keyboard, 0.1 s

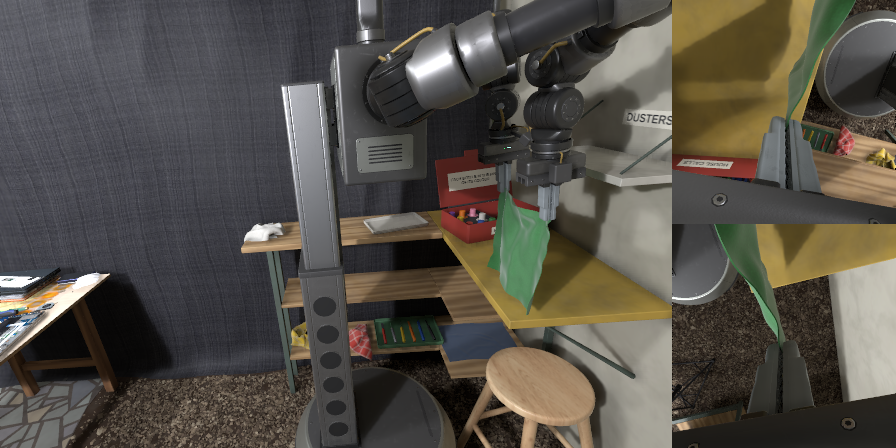R 417 272 677, 9 100 0, 100 -9 1, 2. L 418 269 884, 9 100 0, -100 9 0, 2. Base. Camera 548, -3 36 93, 100 8 0

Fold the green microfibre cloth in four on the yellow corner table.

R> a2 s2 e1 x1 L> a5 f2 x2
